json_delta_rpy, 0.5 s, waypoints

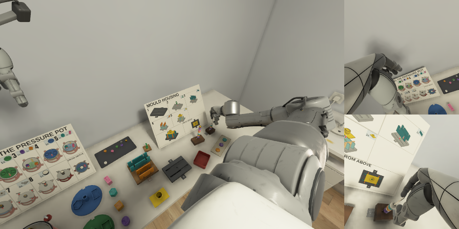R 345 -808 108, 4 -4 -100, 76 -65 6, 9, tips 17 32 122, 18 69 123, 7 47 79, -11 44 70. L 595 -83 604, 0 0 -100, -100 0 0, 104, tips 9 10 133, 25 -112 135, 6 -113 135, -11 -113 131. Base. Camera 107 -71 804, 47 -59 -66, -78 -62 0

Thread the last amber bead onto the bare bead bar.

{"right": {"position": {"x": 18.2, "y": 79.6, "z": 57.7}, "rotation": {"roll": 0.3, "pitch": 0.3, "yaw": 0.5}, "thumb": {"thumb_x": 0.5, "thumb_y": -0.1, "thumb_z": 0.0}, "index": {"index_x": 0.0, "index_y": -0.2, "index_z": -0.1}, "middle": {"middle_x": 0.0, "middle_y": 0.3, "middle_z": 1.6}, "ring": {"ring_x": -0.1, "ring_y": -0.7, "ring_z": 1.8}}, "left": {"position": {"x": -0.4, "y": 0.7, "z": 0.2}, "rotation": {"roll": 0.0, "pitch": -0.1, "yaw": 0.0}}, "base": {"forward": 0.1, "left": 0.0, "turn_left": 0.0}}
